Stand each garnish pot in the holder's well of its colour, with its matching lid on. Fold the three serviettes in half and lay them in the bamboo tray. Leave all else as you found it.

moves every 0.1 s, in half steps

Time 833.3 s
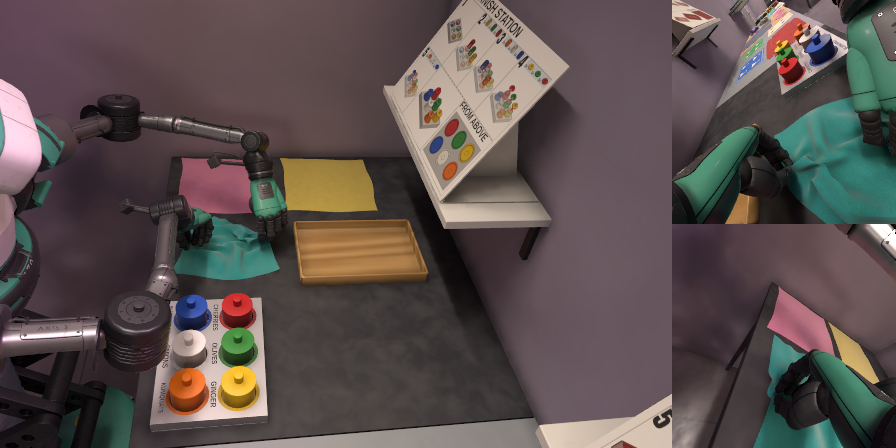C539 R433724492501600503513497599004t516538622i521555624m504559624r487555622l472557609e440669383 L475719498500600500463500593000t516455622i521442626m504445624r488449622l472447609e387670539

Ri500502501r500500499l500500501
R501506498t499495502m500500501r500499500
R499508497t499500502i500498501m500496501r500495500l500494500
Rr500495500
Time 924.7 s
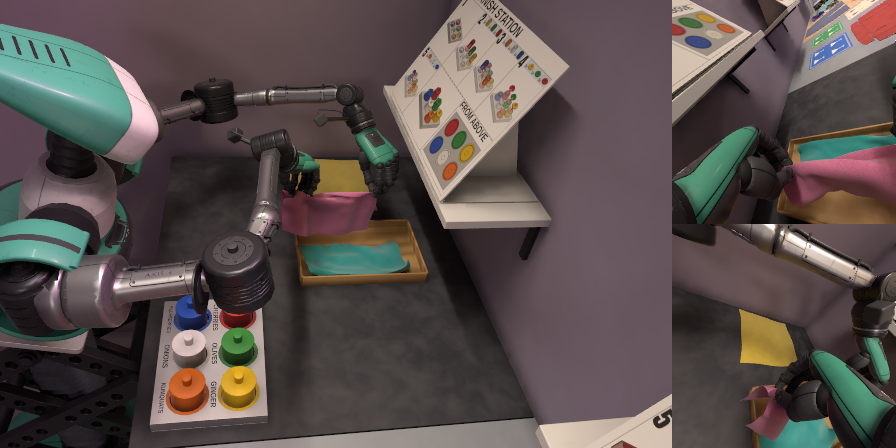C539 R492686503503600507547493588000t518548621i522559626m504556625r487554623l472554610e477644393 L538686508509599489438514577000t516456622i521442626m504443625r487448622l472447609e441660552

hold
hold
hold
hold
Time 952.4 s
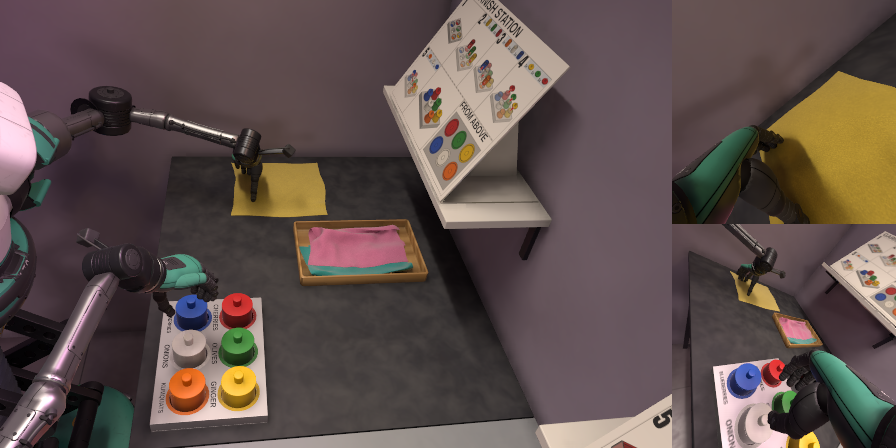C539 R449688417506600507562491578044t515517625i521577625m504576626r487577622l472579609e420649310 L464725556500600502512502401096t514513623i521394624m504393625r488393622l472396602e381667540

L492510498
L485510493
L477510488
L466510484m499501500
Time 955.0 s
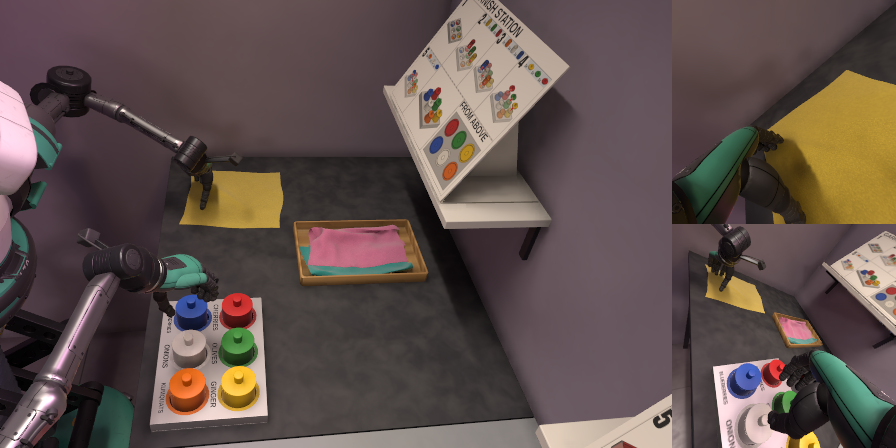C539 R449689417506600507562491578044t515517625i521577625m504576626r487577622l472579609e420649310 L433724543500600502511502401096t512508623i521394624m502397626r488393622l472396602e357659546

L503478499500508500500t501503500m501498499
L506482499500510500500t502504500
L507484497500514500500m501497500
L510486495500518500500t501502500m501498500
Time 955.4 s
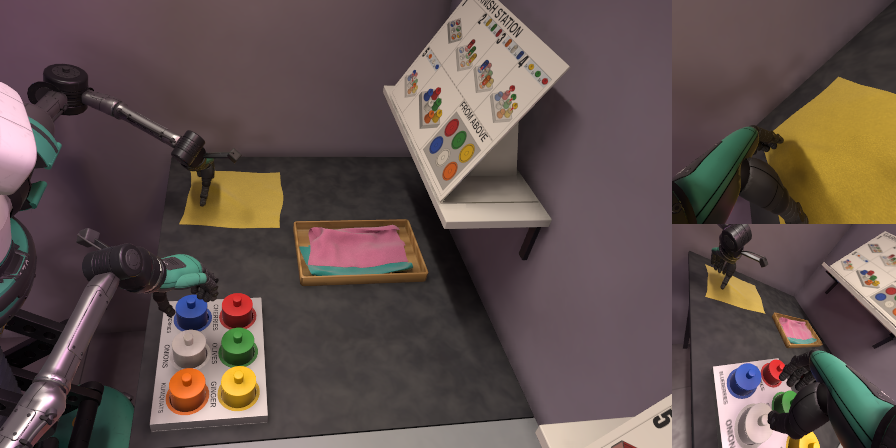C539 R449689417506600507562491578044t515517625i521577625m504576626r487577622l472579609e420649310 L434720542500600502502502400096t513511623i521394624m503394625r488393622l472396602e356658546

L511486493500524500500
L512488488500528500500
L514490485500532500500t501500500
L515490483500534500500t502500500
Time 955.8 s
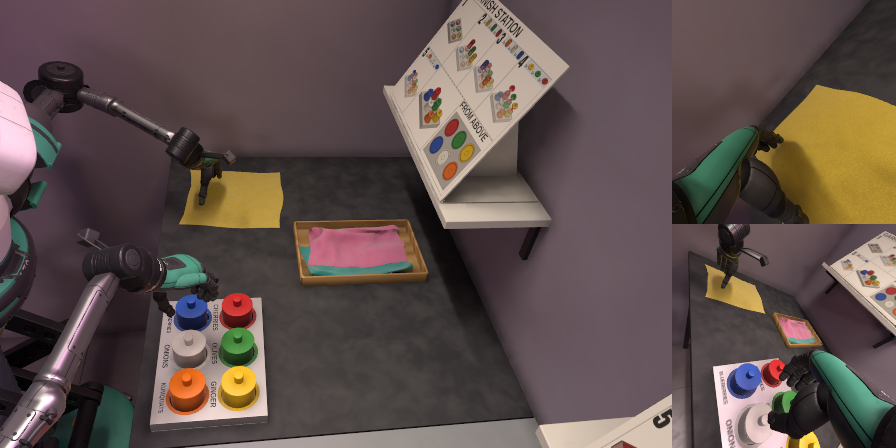C539 R449689417506600507562491578044t515517625i521577625m504576626r487577622l472579609e420649310 L437718539500600502481502402096t514512623i521394624m504393625r488393622l472396602e353657546

L517490484500538500500
L517492484500538500500
L515494483500538500500
L515494483500538500500
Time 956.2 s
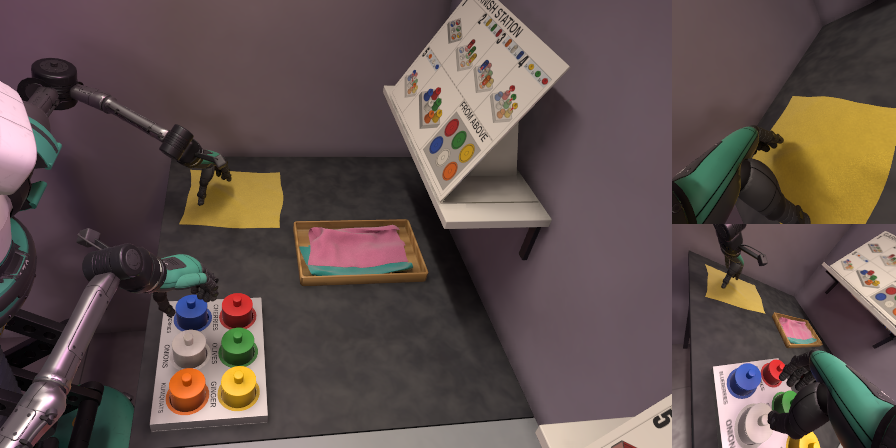C539 R449689417506600507562491578044t515517625i521577625m504576626r487577622l472579609e420649310 L441716536501600502455502411096t516512623i521394624m504393625r488393622l472396602e350655545

L517496484500538500500
L516498486500536500500
L513498487500532500500
L512500488500530500500
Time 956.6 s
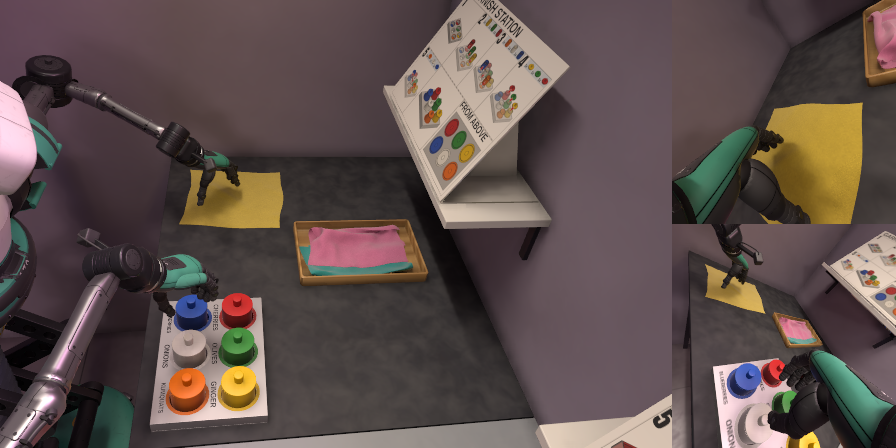C539 R449689417506600507562491578044t515517625i521577625m504576626r487577622l472579609e420649310 L444716533501600502434502425096t516512623i521394624m504393625r488393622l472396602e348654545

L512500488498530499500
L512502488498532499500
L512502488500532500500e488502500
L512502488500530500500
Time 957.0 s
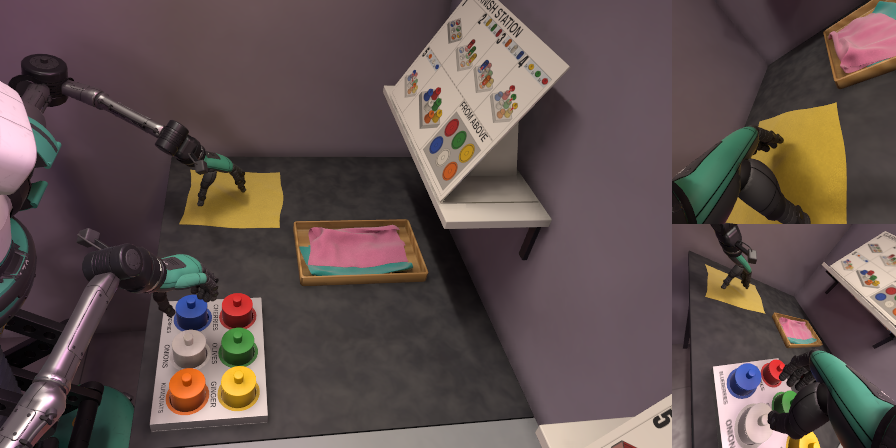C539 R449689417506600507562491578044t515517625i521577625m504576626r487577622l472579609e420649310 L446716530501600501419502442096t516512623i521394624m504393625r488393622l472396602e345653545

L513502489501530498500
L512506488500532500500
L512506488500532500500
L512506488500530500500
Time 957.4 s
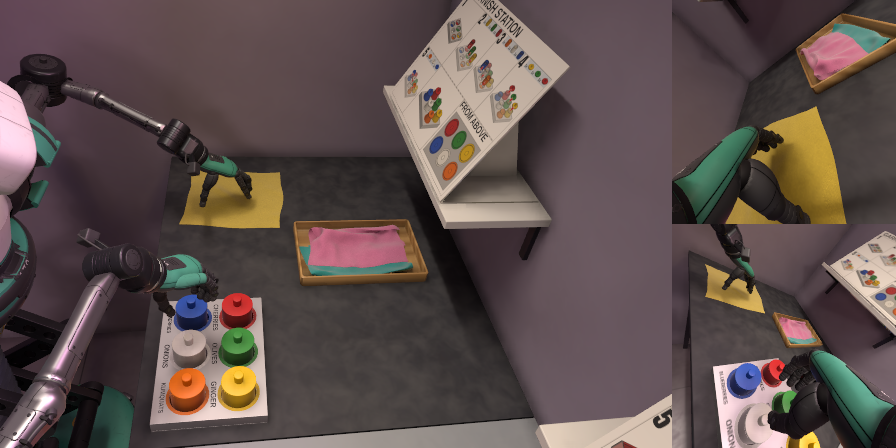C539 R449689417506600507562491578044t515517625i521577625m504576626r487577622l472579609e420649310 L449717528502600501408502462096t516512623i521394624m504393625r488393622l472396602e345653545

L512508488500530500500
L512508488498532499500
L511510490498532499500
L511510490500530500500
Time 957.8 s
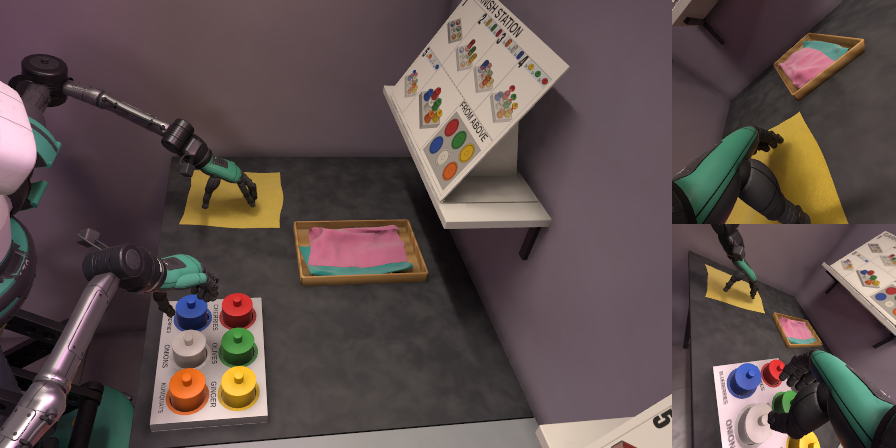C539 R449689417506600507562491578044t515517625i521577625m504576626r487577622l472579609e420649310 L451720525502600500401502484096t516512623i521394624m504393625r488393622l472396602e345653545

L510510492500524500500
L507508493500516500500
L503512495500508500500
L500518496
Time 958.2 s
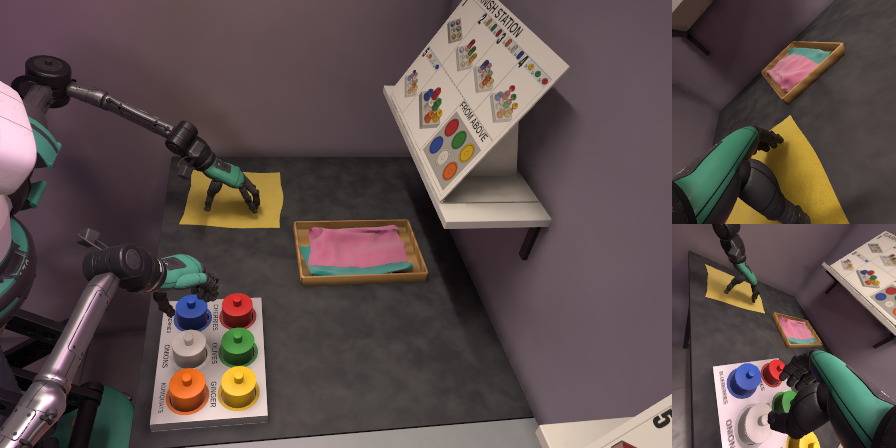C539 R449689417506600507562491578044t515517625i521577625m504576626r487577622l472579609e420649310 L453722524502600500400502494096t516512623i521394624m504393625r488393622l472396602e347654545

L498520499
L500518500
L500516500
L500512500
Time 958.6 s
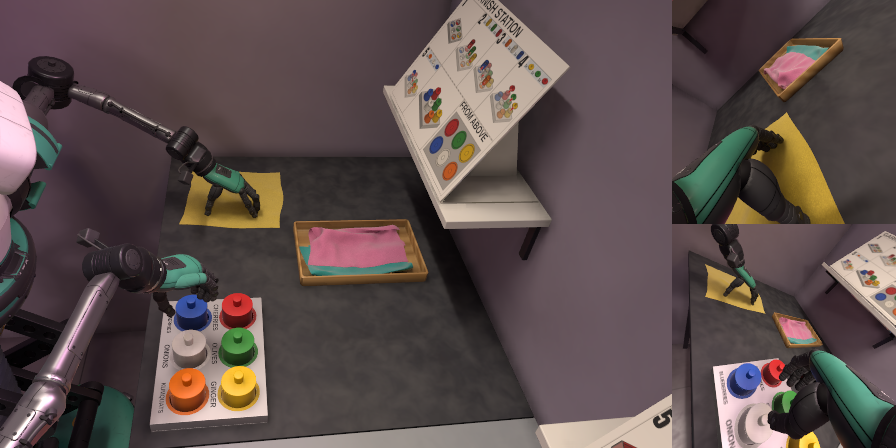C539 R449689417506600507562491578044t515517625i521577625m504576626r487577622l472579609e420649310 L453725524502600500400502494096t515513622i521394624m504393625r488393622l472396602e348654545

L497510501
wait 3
Lm500501500
hold
hold
L498510492t501499500
L501510479t501498500m501501501
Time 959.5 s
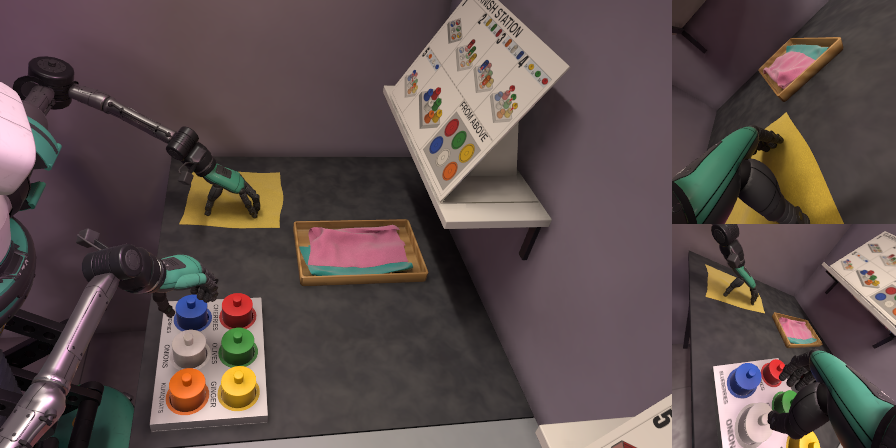C539 R449689417506600507562491578044t515517625i521577625m504576626r487577622l472579609e420649310 L453725523502600500400502494096t514512622i521394624m503393625r488393622l472396602e348655545

L501510463
L504508451498498499500t505496501
L505508447t507497501m503502501
L504508444t509497502
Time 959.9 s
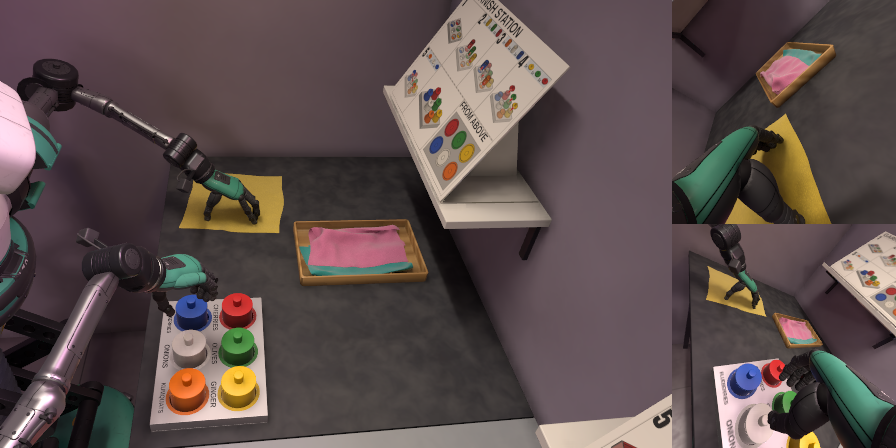C539 R449689417506600507562491578044t515517625i521577625m504576626r487577622l472579609e420649310 L453725516502600501400502493096t509511622i521394624m503393625r488393622l472396602e351656545

L504510444t511497502m503503501
L504510444498498499500t512498501
L504510444t513498501
L504510444497498501500t513497501
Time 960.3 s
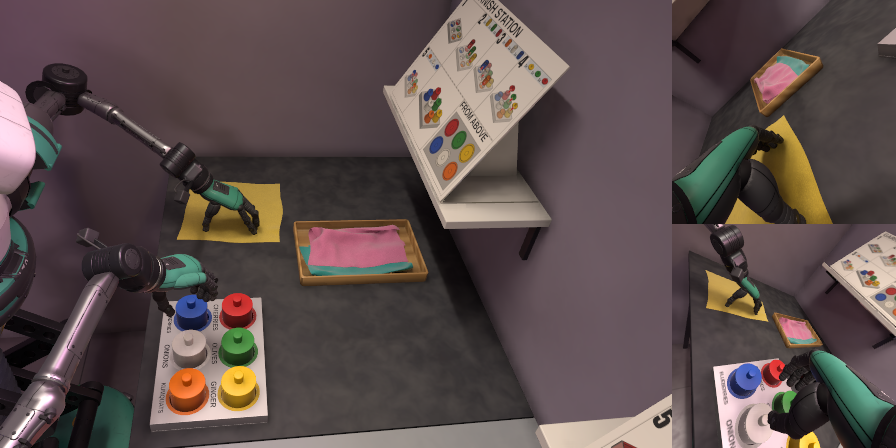C539 R449689417506600507562491578044t515517625i521577625m504576626r487577622l472579609e420649310 L454725506503600501400503492096t511511622i521394624m504394626r488393622l472396602e355658546

L504510444t514498501
L504510444497498501500t513498501m502502500
L504510444
L503510445498498499500t511497501
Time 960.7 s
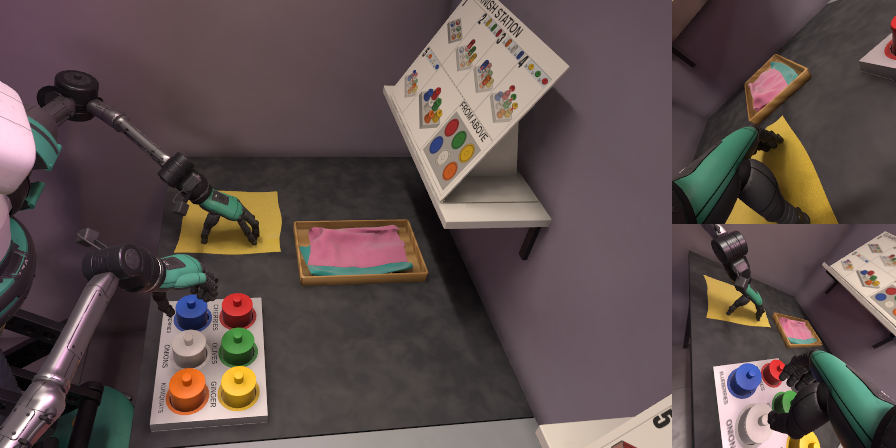C539 R449689417506600507562491578044t515517625i521577625m504576626r487577622l472579609e420649310 L455725496502600501400502491096t516512622i521394624m504394625r488393622l472396602e362662545

L503510445498496499500
L504510444e542516493
L504510444
L503510445
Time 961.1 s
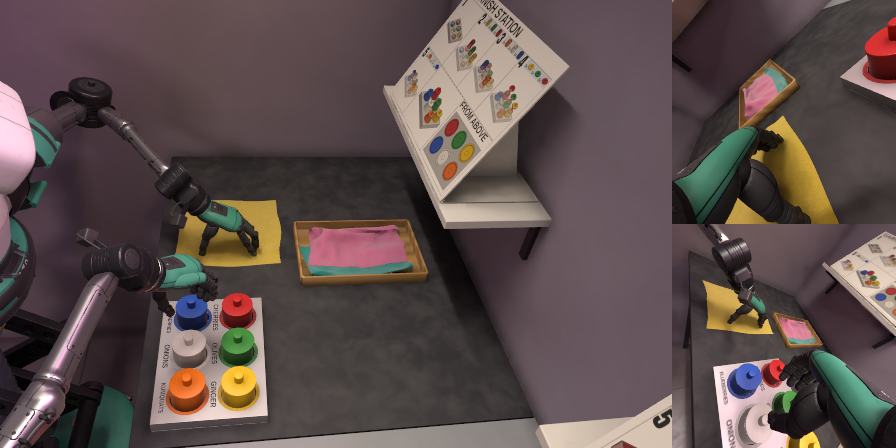C539 R449689417506600507562491578044t515517625i521577625m504576626r487577622l472579609e420649310 L456725486502600501401502490096t516513622i521394624m505394625r488393622l472396602e369665544

L502510454498498499500
L500510465
hold
L497510489m501501501
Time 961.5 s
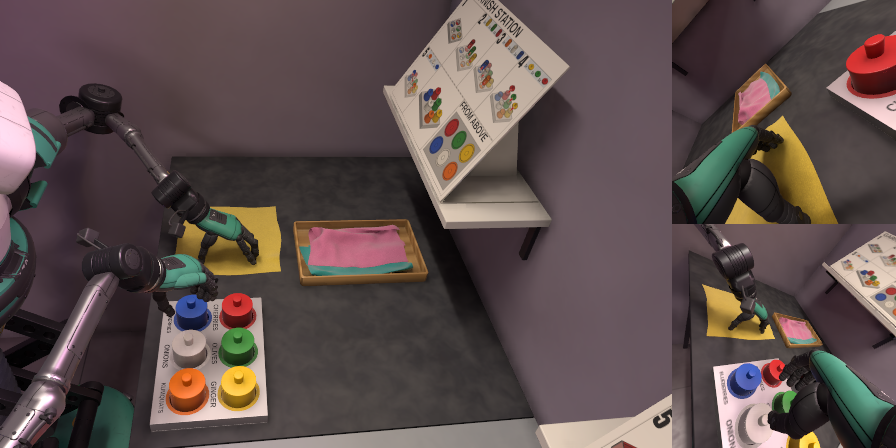C539 R449689417506600507562491578044t515517625i521577625m504576626r487577622l472579609e420649310 L456725480502600500401502489096t516512622i521394624m504394625r488393622l472396602e374667542

Lt509496501
hold
Lt508497500m501501500
Lt507497500
Lt506497500
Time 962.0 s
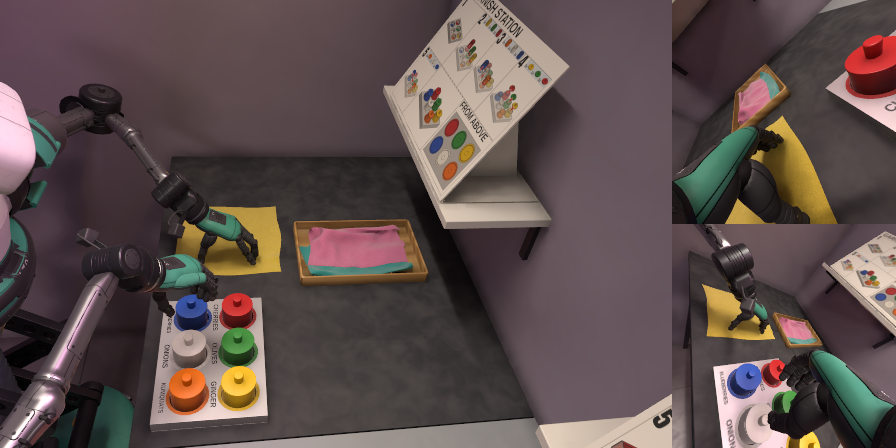C539 R449689417506600507562491578044t515517625i521577625m504576626r487577622l472579609e420649310 L456725480502600500401502489096t515512622i521394624m504394625r488393622l472396602e374667542

Lt504497500m501501500
L500510496t501497500
Lt500496501
Lt504497501m502501501
Lt500496501
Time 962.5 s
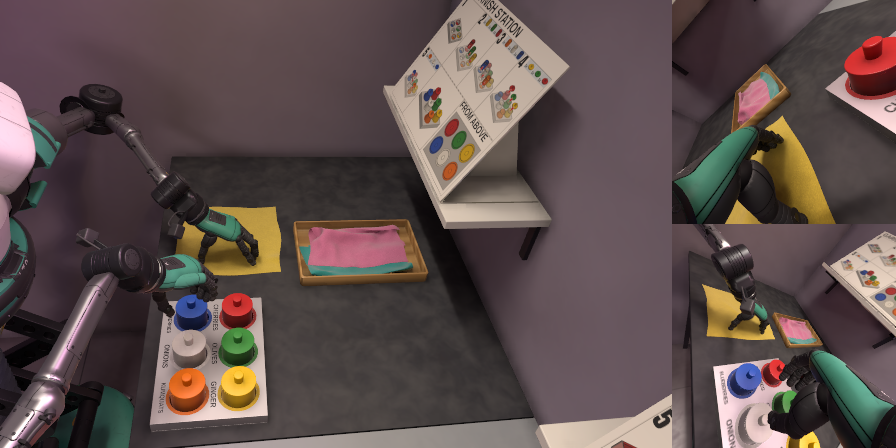C539 R449689417506600507562491578044t515517625i521577625m504576626r487577622l472579609e420649310 L456725480503600500401503489096t513512622i521394624m503394625r488393622l472396602e374667542

Lt505497501
Lt505496501
Lt501496501
L499506497499500502500t504496501
R499500502 L498500499t503497501
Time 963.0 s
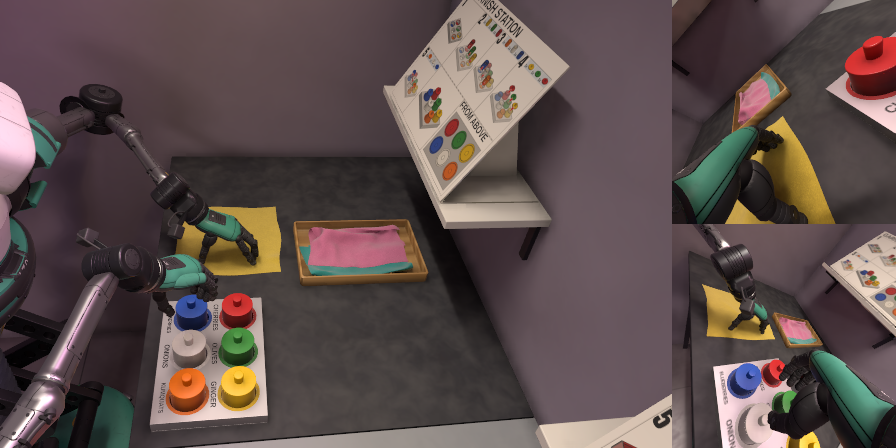C539 R449689417506600507562491578044t515517625i521577625m504576626r487577622l472579609e420649310 L456725480503600500401503488096t513511622i521394624m504394625r488393622l472396602e374667542

R496500502500498500500t500499500m500501500r500501500l500501500 L500494500t506497501
R493500507500496500500 L501484503t504498501
R492500514500494500500 L500478507t499499501r500501500
R489502519500494500500 L501476510499502502500t498502501m499500500
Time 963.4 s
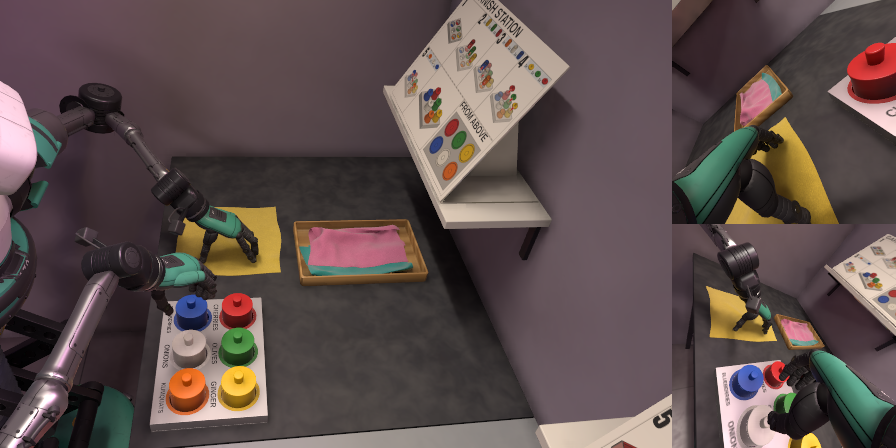C539 R448689419505600507560491580045t515517625i521577625m504577626r487578622l472580610e421649311 L456722480502600500401502489096t517508623i521394624m506394626r488393622l472396602e374666543

R487504529499492502500t500499500i500501500m500501500r500501500 L504480512499508502500t498502501i500502501m499501500r500502500
R484508542499490502500 L509482512500514500500
R483510555499488502500t500499500r500501500l500501500 L509482515502520501500t499498501i500501500m499500500r500502500l500502501
R481512566497486501500i500501500 L511482516501526503500t500499500i500502500m499502499
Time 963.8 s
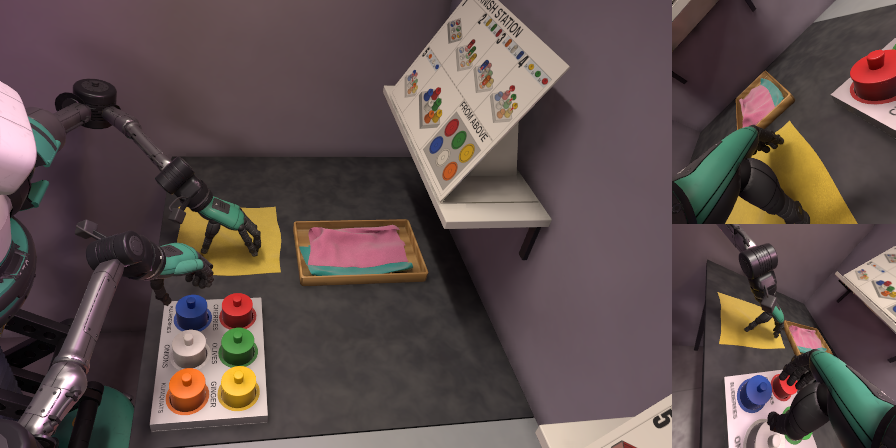C539 R445690427504600506554492584047t515516625i521578625m504578626r487579622l472580610e427649318 L458718483501600500400501498096t515510624i521396625m504395626r488395622l472397603e371664544

R480514575496486502500t500499500m500501500r500501500l500501500 L515484518499530502500t500497501i500504501m500504500r499504500l500503501
R479516581496486502500 L516484519499534502500m500504500l500501501
R480516582499486502500t500499500i500501500l500501500e537496581 L518486520500536500500t500493501i500505501m500500501r500505500l500503502
R482516578499486502500 L518486520500538500500t500499500i500502500m500501500r500501500l501500500
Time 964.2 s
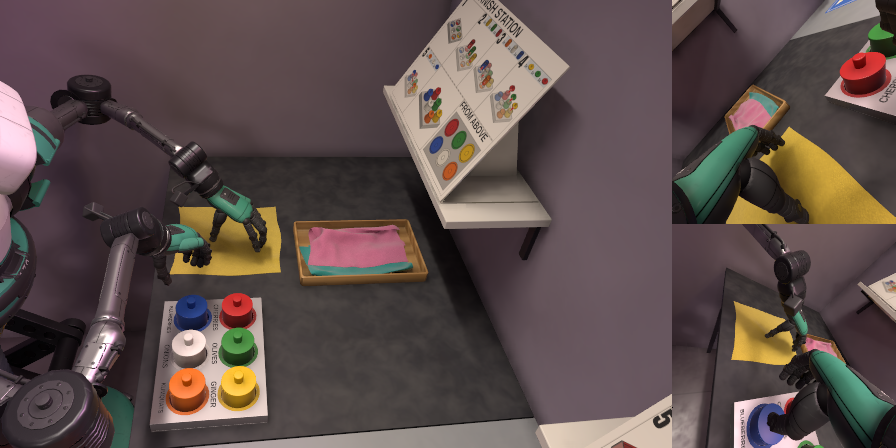C539 R441693443502600504545496589048t514515625i521579625m504579626r487579622l472581610e437648335 L461715487500600500402500522092t515506625i521401626m504398626r487400622l472399604e369662544

R486516573500486500500 L517488522500538500500t500497500i500504500m500504500r500504500l501502501
R486520569500486500500 L518492520500538500500t500498499m500503499l500503502
R488520565500488500500 L518496520500536500500t500496500i500504500m500504500r500504500l500504502
R489520564500488500500 L518496520500534500500t500497500i500503500m500505500r500504500
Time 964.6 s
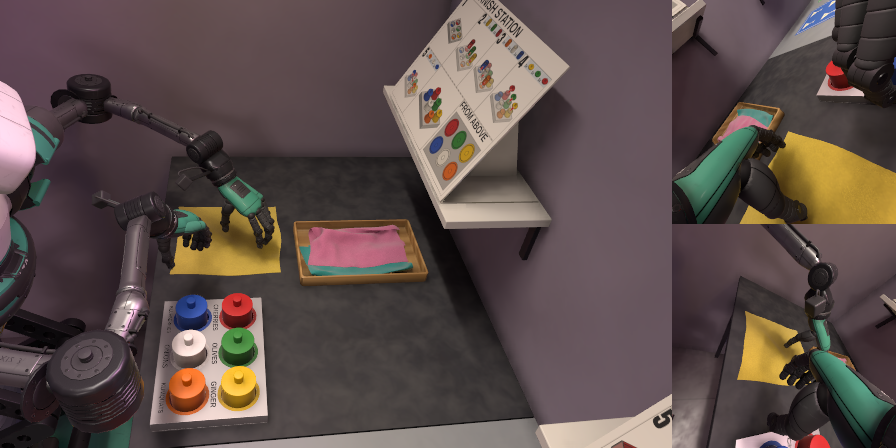C539 R438697458501600502536497593049t514515625i521579625m504579626r487579622l472582610e441650350 L465713491500600500412500547084t515502625i521405626m504401625r487404622l472403606e370662544

R489522564500488500500 L516498519500532500500t500495500i500503500m500505500r500504500
R489524564499490502500 L516502519500530500500i500503500m500505500r500504500l500502501
R489526564500490500500 L515504521500528500500t500496500i500503500m500505500r500504500l500504502
R489526564500490500500 L515504521500530500500t500497500i500503500m500505500r500504500
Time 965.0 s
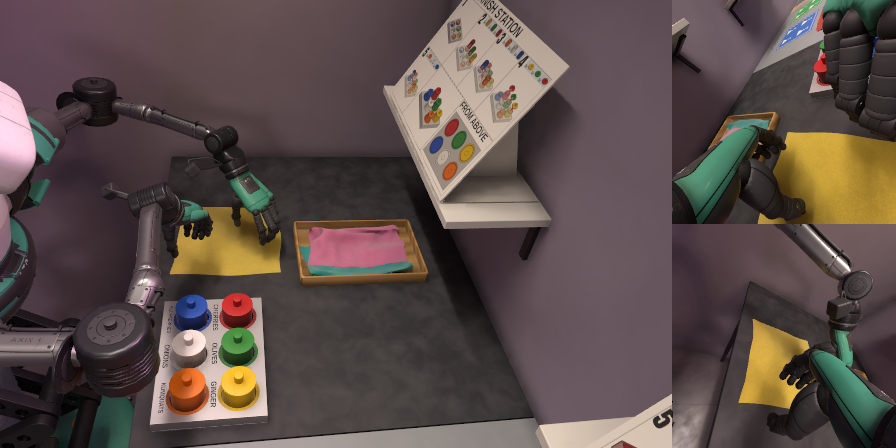C539 R436703471500600501529499596049t514515625i521579625m504579626r487579622l472582610e442652363 L469714495500600499424500565073t515497625i521409626m504408625r487409622l473407608e373663543

R490528562500490500500 L517504522501530498500t500496500i500503500m500505500r500504500l500504501
R490530562500490500500 L518506520501530498500i500503500m500504500r500504500l500503501
R490530562500490500500 L517510522500528500500t500496500i500503500m500505500r500505500l500504500
R491532560500490500500 L517512522500528500500t500496500i500503500m500504500e532506489
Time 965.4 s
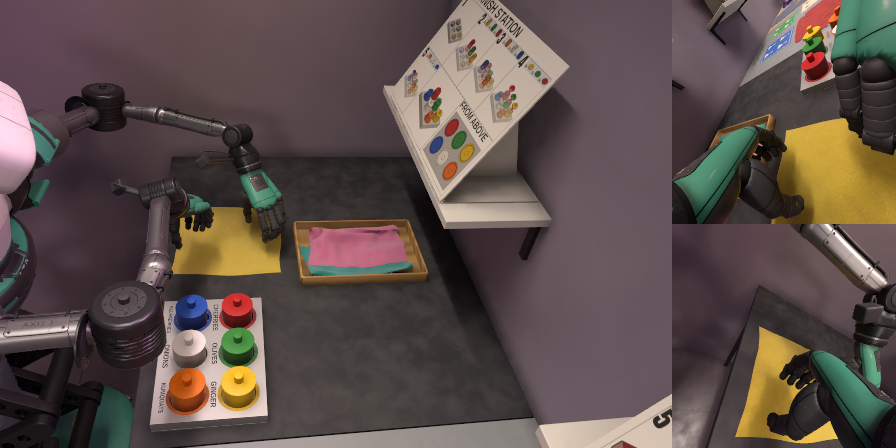C539 R434709485499600500521500598049t514515625i521579625m504579626r487579622l472582610e441656377 L472715500501600499440501580065t515493625i521413626m504414625r487414622l473412609e378666541

R491534560501490498500 L517512522500530500500t500496500i500503500m500505500r500505500l500505500e533508488
R491534560501490498500e481534558 L519512523498530499500t500496500i500504500m500504500e537508485
R493532554501492498500e480542551 L518514520498526499500t500496500m500504500r500504500l500503500
R496524542500494500500e481534538 L514510516500520500500t500496500i500504500l500502500
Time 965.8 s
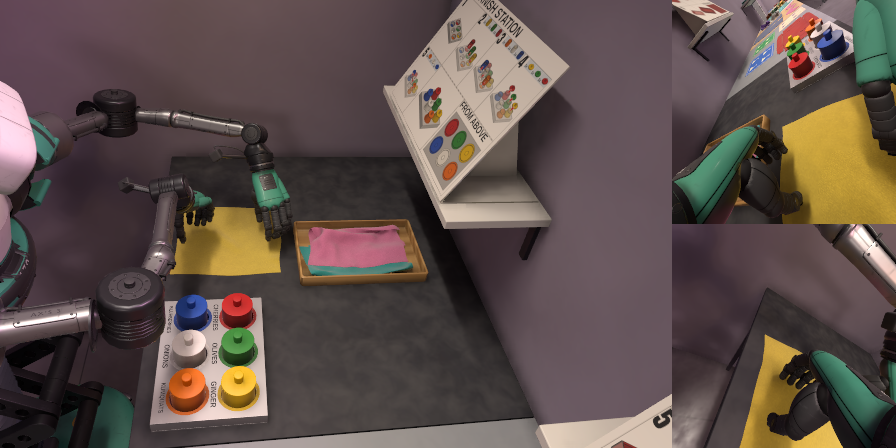C539 R433716497500600500514500599049t514515625i521579625m504579626r487579622l472582610e437662389 L476718504501600498458502591055t515488625i521417626m504419625r487419622l473417609e386667539

R497516524 L506506509500514500500t499500500i500500499m500501500
R498506511 L502500504t500494499i500503499m500502499
Lt500499500i500502500m500501500
Lt500496500i500503501m500502500
